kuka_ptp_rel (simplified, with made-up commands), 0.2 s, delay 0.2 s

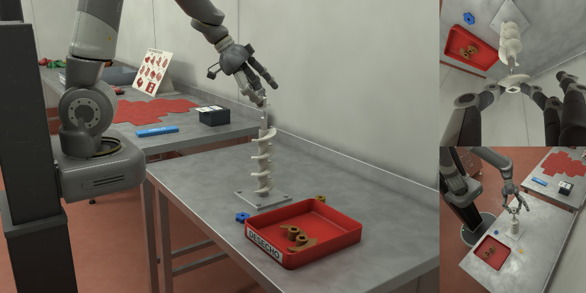R joints 23 9 46 119 -68 58 -1, 578 41 341, 43 -38 -82, 74 67 8, 26, tips 0 -25 176, 30 95 176, 0 23 178, -30 94 176. Torso joints 742. Camera -141 -956 610, 47 82 -33, 86 -50 -1

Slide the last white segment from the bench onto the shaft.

PTP_REL {A1 0.02, A2 -0.07, A3 0.01, A4 0.04, A5 0.05, A6 -0.03, A7 0.00}
GRIP(11.0)
